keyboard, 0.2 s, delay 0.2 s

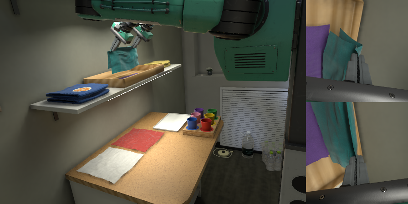R -114 30 1269, -62 71 33, -63 -70 33, 2. L -210 29 1103, -62 71 33, -63 -70 33, 2. Base. Camera 601, -3 30 95, 100 10 0

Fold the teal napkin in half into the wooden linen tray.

R> a18 f7 w10 x2 L> a19 f6 w10 x2
